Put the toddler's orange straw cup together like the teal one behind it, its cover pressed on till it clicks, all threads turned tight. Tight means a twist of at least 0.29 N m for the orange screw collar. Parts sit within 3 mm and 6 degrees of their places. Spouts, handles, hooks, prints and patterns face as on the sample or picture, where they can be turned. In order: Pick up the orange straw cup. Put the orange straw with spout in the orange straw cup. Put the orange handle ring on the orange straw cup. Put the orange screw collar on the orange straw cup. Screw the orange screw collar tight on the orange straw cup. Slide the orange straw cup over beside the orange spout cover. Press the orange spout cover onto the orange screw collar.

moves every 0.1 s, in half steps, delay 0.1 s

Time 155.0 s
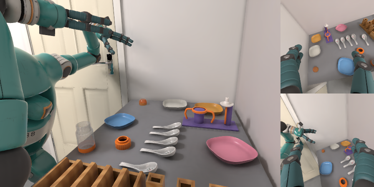C516 R463482382555512583581518444126t500425646i512574647m488574647e443543303 L476501461575560474451526417126t500575645i512426647m488426647e420514531

hold
B499499500
B498496500
B495492500
B492487500
B490483500
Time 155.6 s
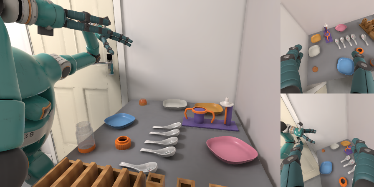C516 R462483381555512583581518444126t500425646i512574647m488574647e442543302 L475501460575560474451526417126t500575645i512426647m488426647e419514530

B488479501
B486476501
B485473501
B483470500
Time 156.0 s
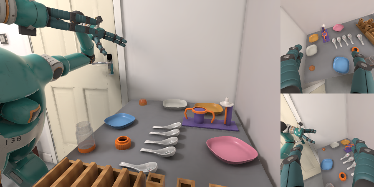C516 R454482374555512583581518444126t500425646i512574647m488574647e435543295 L468501453575560474451526417126t500575645i512426647m488426647e411514523

B481468500
B480466501
B479465501
B478463501
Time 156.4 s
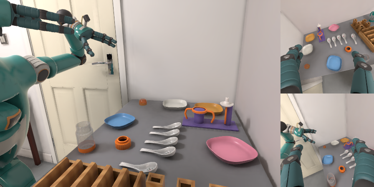C516 R443482362555512583581518444126t500425646i512574647m488574647e424543283 L456501442576560474451526417126t500575645i512426647m488426647e400514511

B478462501
B478462501
B478463501
B479464500
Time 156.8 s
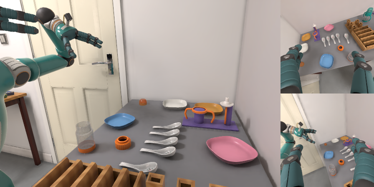C516 R429482349555512583581518444126t500425646i512574647m488574647e410543270 L442501428576560475451526416126t500575645i512426647m488426647e386514498

B480465500
B480467501
B481469501
B483471501
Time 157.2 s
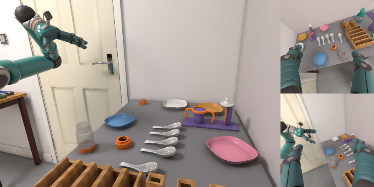C516 R417482336554512583581518444126t500425646i512574647m488574647e398543257 L430501416576560475452526416126t500575645i512426647m488426647e373514485

B485474500
B487477500
B489481500
B491485501
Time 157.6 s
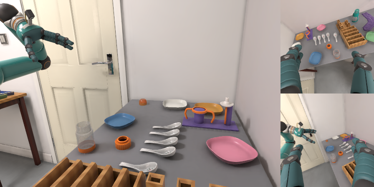C516 R406482326554512583581518444126t500425646i512574647m488574647e387543246 L419501405576560475452526416126t500575645i512426647m488426647e362514474

B493489501
B496493500
hold
hold
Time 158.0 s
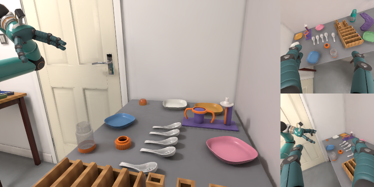C516 R403482322554512583581518444126t500425646i512574647m488574647e384543243 L415501402576560475452526416126t500575645i512426647m488426647e359514471

hold
hold
hold
hold
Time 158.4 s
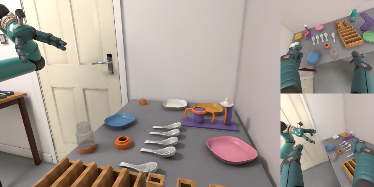C516 R403482323554512583581518444126t500425646i512574647m488574647e384543243 L416501402576560475452526416126t500575645i512426647m488426647e359514471

hold
hold
R504502503
R513508507501502502500
R528518515501506506500
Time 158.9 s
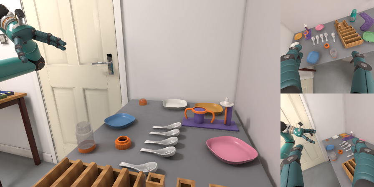C516 R404483323554512583581518444126t500425646i512574647m488574647e384543243 L416501402576560475452526416126t500575645i512426647m488426647e359514471

R541528524501510511500
R552540532502512513500e498518514
R560554539502514513500e497524515
R566568545499518512500e495530521
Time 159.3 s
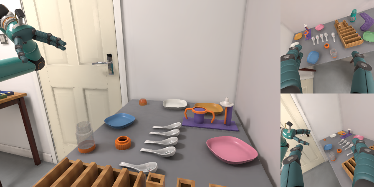C516 R416492330560516578574526437126t500425646i512574647m488574647e384548247 L416501402576560475452526416126t500575645i512426647m488426647e359514471

R567580551497520511500e496534527
R565594557496520509500e492536529
R558606560495520507500e490540530
R545614562491518505500e489540531
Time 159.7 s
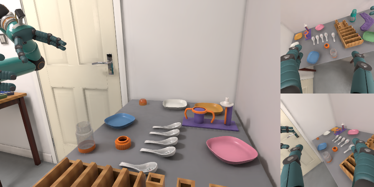C516 R430512342570523567561529426126t500425646i512574647m488574647e383556253 L416501402576560475452526416126t500575645i512426647m488426647e359514471

R531620565488516499500e487540531
R517616563487512496500e484540531
R503614563486508491500e482538531
R491606561486506489500e482536530
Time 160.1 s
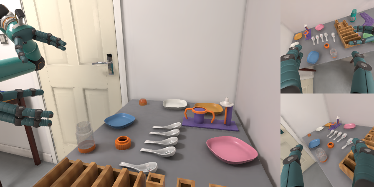C516 R435535354576527559555521419126t500425646i512574647m488574647e380562259 L416501402576560475452526416126t500575645i512426647m488426647e359514471

R480596557486502487500e482532527
R474584554488498486500e482528523
R469570545489496488500e485524519
R468556539492496488500e486518516
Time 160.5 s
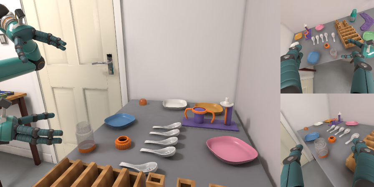C516 R431555366579525555555507417126t500425646i512574647m488574647e376570265 L416501402576560475452526416126t500575645i512426647m488426647e359514471

R473544530494496492500e489514513
R481528521495496496500e493508508
R489516510498498496500e497504504
R497506504
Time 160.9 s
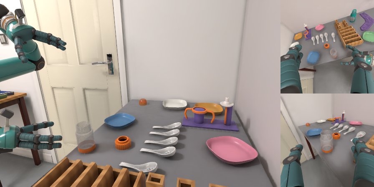C516 R425564372580522556558500418126t500425646i512574647m488574647e374573268 L416501402576560475452526416126t500575645i512426647m488426647e359514471

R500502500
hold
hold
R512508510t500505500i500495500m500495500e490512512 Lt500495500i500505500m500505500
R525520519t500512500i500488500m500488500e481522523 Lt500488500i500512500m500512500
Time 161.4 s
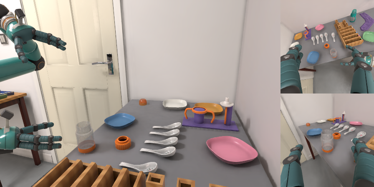C516 R426565373580522556558500418126t500426646i512572647m488572647e373574269 L416501402576560475452526416126t500574646i512427647m488427647e359514471

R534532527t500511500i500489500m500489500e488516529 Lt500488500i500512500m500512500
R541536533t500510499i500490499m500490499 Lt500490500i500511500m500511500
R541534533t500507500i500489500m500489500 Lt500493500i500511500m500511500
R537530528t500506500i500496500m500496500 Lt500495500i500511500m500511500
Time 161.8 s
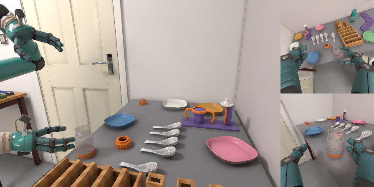C516 R434571379580523556558500418103t500439646i512559647m488559647e371576274 L416501402576560475452526416103t500561646i512441647m488441647e359514471

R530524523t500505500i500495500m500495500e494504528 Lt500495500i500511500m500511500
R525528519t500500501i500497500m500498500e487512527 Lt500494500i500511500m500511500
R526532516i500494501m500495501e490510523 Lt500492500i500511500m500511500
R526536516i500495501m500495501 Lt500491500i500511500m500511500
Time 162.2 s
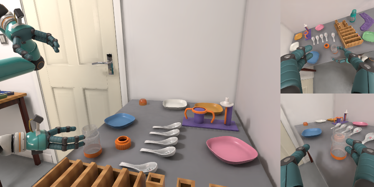C516 R440573384580520556558497418096t500443646i512557646m488556646e371577280 L415501402576560475452526416082t500554646i512455647m488455647e359514471

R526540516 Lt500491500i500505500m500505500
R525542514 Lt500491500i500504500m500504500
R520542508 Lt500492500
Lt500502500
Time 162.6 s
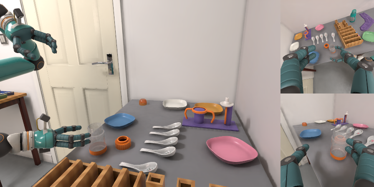C516 R443573387581518555557494418098t500442647i512557646m488556646e371576285 L415500402576560475452526416064t500543646i512462647m488462647e359514471

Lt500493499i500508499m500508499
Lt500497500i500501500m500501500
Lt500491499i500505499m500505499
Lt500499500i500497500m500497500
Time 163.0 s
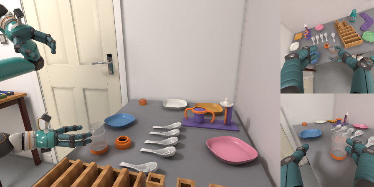C516 R444573388581518556557494418098t500442647i512557646m488556646e371576285 L415501402576560475452526416055t500538646i512466647m488466647e359514471

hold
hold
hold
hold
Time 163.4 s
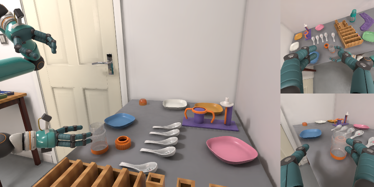C516 R444573388581518556558493419097t500442647i512557646m488556647e371576285 L415501402576560475452526416056t500537646i512464646m488464646e359514471

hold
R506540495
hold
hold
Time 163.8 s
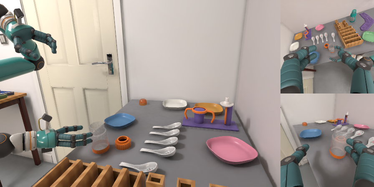C516 R444574388581518556558493419098t500442647i512558646m488555647e371576285 L415500402576560475452526416056t500537646i512464646m488464646e359514471

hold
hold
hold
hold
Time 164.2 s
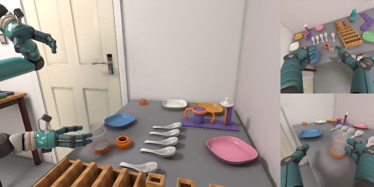C516 R444574387581518556557493418098t500442647i512559646m488556647e371576285 L415500402576560475452526416056t500537646i512464646m488464646e359514471

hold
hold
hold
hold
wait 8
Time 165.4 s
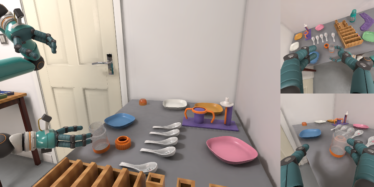C516 R444574387581518556557493418098t500442647i512559646m488556647e371576285 L415500402576560475452526416056t500537646i512464646m488464646e359514471

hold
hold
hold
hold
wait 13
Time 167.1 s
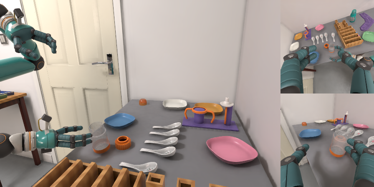C516 R444574387581518555557494418098t500442647i512559645m488555647e371576285 L415500402576560475452526416056t500537646i512464646m488464646e359514471

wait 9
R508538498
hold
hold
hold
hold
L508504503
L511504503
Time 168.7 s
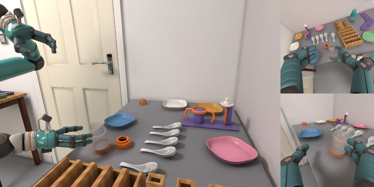C516 R444574387581518555557493418098t500442647i512559645m488555647e371576285 L415500402576560475452526416056t500537646i512464646m488464646e359514471

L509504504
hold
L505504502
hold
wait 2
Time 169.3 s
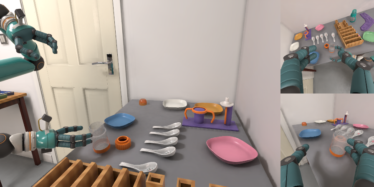C516 R444574387581518555557493418098t500442647i512559645m488555647e371576285 L416501402576560475452526416056t500537646i512464646m488464646e359514471

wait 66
R508532498
R508526498i500494502m500497501
R506520499t500499499i500497501m500501500
R505516497t500498499i500500501m500503500
R505510497t500498499m500504500
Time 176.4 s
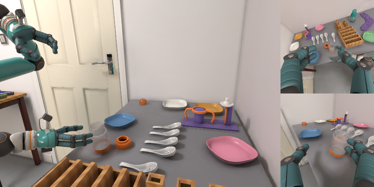C516 R444573387581520555557495418099t500442647i512559646m488556647e371575286 L416501402576560475452526416056t500537646i512464646m488464646e359514471

R504506498
R502500499
R501496497i500496502e508492494
R498492496
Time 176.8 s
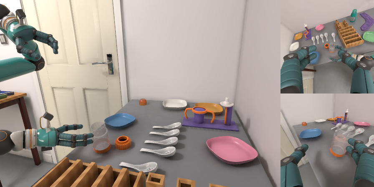C516 R445573387580522556558498418103t500440646i512561646m488559647e372575285 L416501402576560475452526416056t500537646i512464646m488464646e359514471

R495488496i500498501
R486484491
R478482484i500501499
R475480481
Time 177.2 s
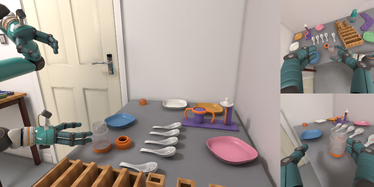C516 R443570386580522556558500418102t500440646i512558648m488559647e373574284 L417501402576560475452526416056t500537646i512464646m488464646e359514471

R478484484
R486492491
hold
hold
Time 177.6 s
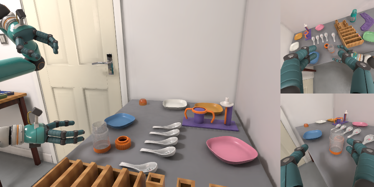C516 R439567383579522556558500418102t500440646i512559647m488559647e372575280 L416501402576560475452526416056t500537646i512464646m488464646e359514471

R500500500
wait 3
R520514490500502500500t500505500i500495500m500496500e505496493
R540526482500504500500e506494490
R548530484500504500500i500495500
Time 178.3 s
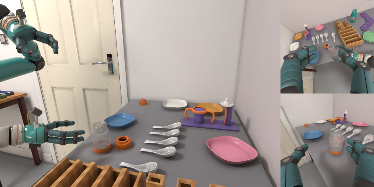C516 R440568382580522556557500418100t500441646i512558647m488559647e373575280 L416501402576560475452526416056t500537646i512464646m488464646e359514471

R546526494500504500500t500502500i500496500m500496500
R541524506
R533520512t500502500i500499500m500497500
R529516517i500497500
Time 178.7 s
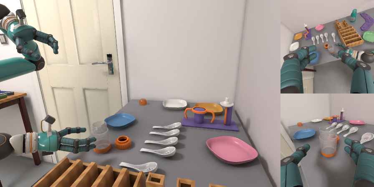C516 R451574381581523554555500417091t500445646i512552647m488554647e373574281 L417501402576560475452526416056t500537646i512464646m488464646e359514471

R530516518t500511500i500490500m500492500e510486524
R528516519t500502500i500498500m500498500
R526514516t500498500i500503500m500501500
R514508511
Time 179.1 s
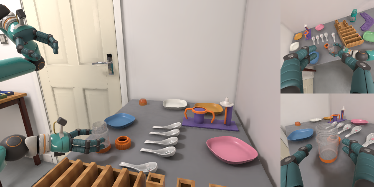C516 R457577385581523554555500417079t500451646i512547647m488549647e375571287 L417501402576560475452526416056t500537646i512464646m488464646e359514471

hold
hold
Rt500505500i500496500m500497500
R502500499t500506500i500495500m500496500
Ri500495500
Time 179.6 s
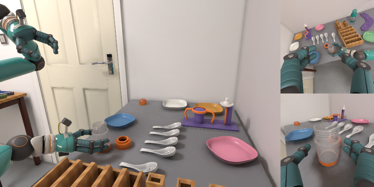C516 R459578386581523554555500417086t500448646i512551647m488551647e375571289 L417501402576560475452526416056t500537646i512464646m488464646e359514471

Ri500495500m500496500
Ri500495500m500496500
Rt500501500i500495500m500496500
Rt500502500i500495500m500496500
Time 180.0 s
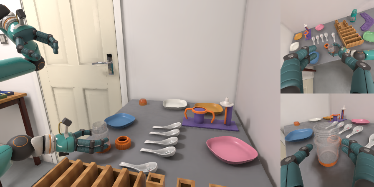C516 R459578386581523554555500417075t500452646i512544647m488546647e375571289 L417501402576560475452526416056t500537646i512464646m488464646e359514471

Rt500503500i500495500m500495500
Rt500504500i500495500
Ri500495500m500495500
Rt500504500i500495500m500495500
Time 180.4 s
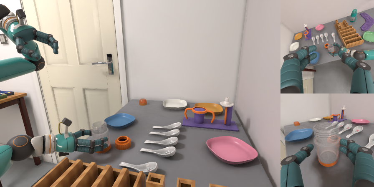C516 R459578386581523554555500417068t500455646i512539647m488541647e375571289 L417501402576560475452526416056t500537646i512464646m488464646e359514471

Rt500505500i500495500m500495500
Rt500505500i500495500m500495500
Rt500500499i500499500m500495500
Rt500499500m500495500
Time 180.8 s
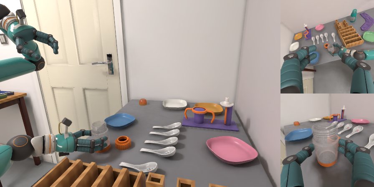C516 R459578386581523554555500417059t500459646i512535647m488535647e375571289 L417501402576560475452526416056t500537646i512464646m488464646e359514471

Rt500513498i500491498m500491498
Rt500528494i500481496m500483496
Rt500537489i500474493m500475493
hold
Rt500535489i500472492m500473492
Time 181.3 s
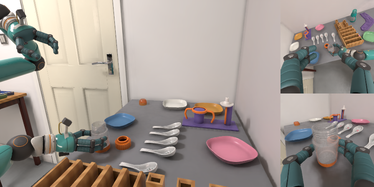C516 R459578386581523554555500417055t500461645i512533646m488534647e375571289 L417501402576560475452526416056t500537646i512464646m488464646e359514471

hold
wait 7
R500476500
R502446499
R503422501e529464492
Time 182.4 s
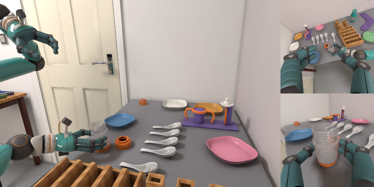C516 R459576386581523554555500416055t500462645i512533646m488534647e376570288 L417501402576560475452526416056t500537646i512464646m488464646e359514471

R501410497e535456489
R502408486500502500500e532458484
R501416468500504500500e527464473
R503440440498506501500
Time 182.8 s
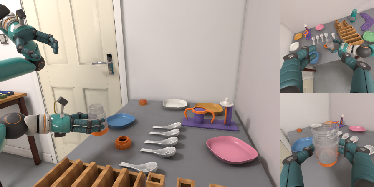C516 R459558385582523553555500416055t500462645i512533646m488534647e382562286 L417501402576560475452526416056t500537646i512464646m488464646e359514471

R505468419498508501500
R506488407498508501500e497508429
R505496405500508500500e493506425
R506498407500508500500e489506429
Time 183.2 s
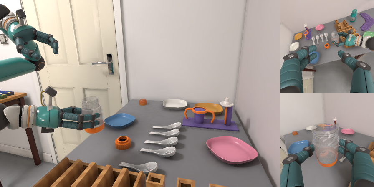C516 R460549368584524549550500414055t500462645i512533646m488534647e384560274 L417501402576560475452526416056t500537646i512464646m488464646e359514471

R505500414498508501500e486506438
R505500430498506501500e488504450
R504500451500504500500e491502464
R501500475500504500500
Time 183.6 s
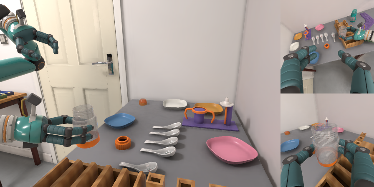C516 R461549349586524544545499411055t500462645i512533646m488534647e381561260 L417501402576560475452526416056t500537646i512464646m488464646e359514471

hold
hold
hold
hold
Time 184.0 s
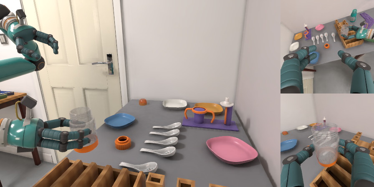C516 R461549346587524542544499410055t500462645i512533646m488534647e381562257 L417501402576560475452526416056t500537646i512464646m488464646e359514471

B500502499
B500504496
B501507494
B501510491
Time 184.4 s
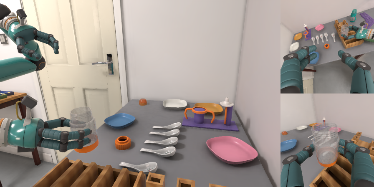C516 R462549346588524542543499410055t500462645i512533646m488534647e380562258 L417501402576560474451526417056t500537646i512464646m488464646e360514472

B501513489
B502516487
B502519484
B502521482
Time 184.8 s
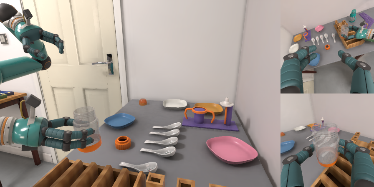C516 R464549346589524539540499408055t500462645i512533646m488534647e380562261 L422501404575560472448526418056t500537646i512464646m488464646e366514475

B502523480
R500500500 B503525478
B503528476
B503530475
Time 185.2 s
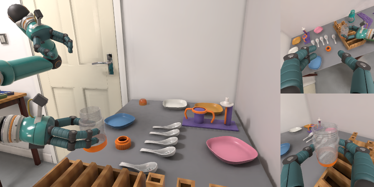C516 R468549346591524533534499406055t500462645i512533646m488534647e378562266 L429501407573560467443526422056t500537646i512464646m488464646e378514481

B504531473
B504533471
B504535470
B504536469
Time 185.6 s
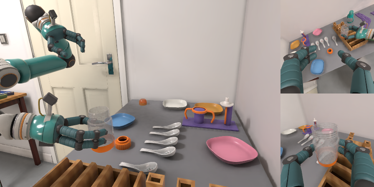C516 R473549346594524525526499403055t500462645i512533646m488534647e377562273 L440501409569560461437526427056t500537646i512464646m488464646e394514487

B504537468
B504538467
B505538466
B505539466
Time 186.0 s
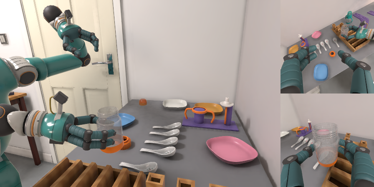C516 R479549345596524516516499401055t500462645i512533646m488534647e376562282 L452501411565560454430526434056t500537646i512464646m488464646e415514494

B505539467
B504539467
B504538467
B504538467
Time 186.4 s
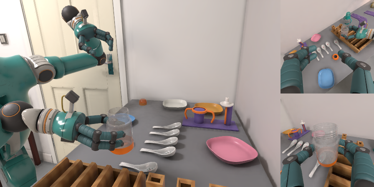C516 R486549343597524504505499400055t500462645i512533646m488534647e377562293 L467501412560560447422526442056t500537646i512464646m488464646e442514498

B505538467
B505537468
B504535469
B504534470
